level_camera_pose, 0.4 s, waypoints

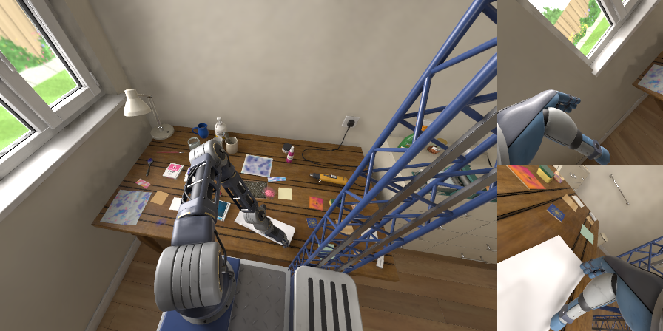R 134 935 320, 2 100 0, 92 -2 -39, 81, tips 13 -11 103, 17 89 104, 4 90 105, -10 90 102. L -536 368 115, 0 100 0, 99 0 -17, 81, tips 13 10 103, 18 -89 104, 3 -89 105, -11 -90 102. Camera 964, 0 77 64, 100 0 0
R533734330502600500592498461081t500500500i500500500m500500500r500500500 L366592279500600500599500483081t500500500i500500500m500500500r500500500

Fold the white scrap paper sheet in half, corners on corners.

R533718328502600500592498461081
